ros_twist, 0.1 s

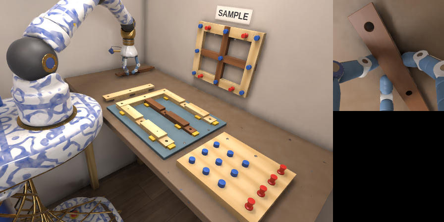R 544 333 871, -1 0 -100, 83 55 -1, 29, tips 0 -21 145, 23 14 146, -18 7 144. Base. Camera -25 -615 1276, 58 63 -51, 76 -65 6

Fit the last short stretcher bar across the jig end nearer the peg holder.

twist: {linear: {x: 0.001, y: 0.001, z: 0.015}, angular: {x: 0.00, y: 0.00, z: 0.00}}
gripper: {position: 0.015}
thumb: {thumb_x: 0.000, thumb_y: 0.000, thumb_z: 0.000}
index: {index_x: 0.000, index_y: 0.000, index_z: 0.000}
middle: {middle_x: 0.010, middle_y: 0.001, middle_z: 0.001}
cmd_vel: {linear: {x: 0.000, y: 0.000}, angular: {z: 0.00}}
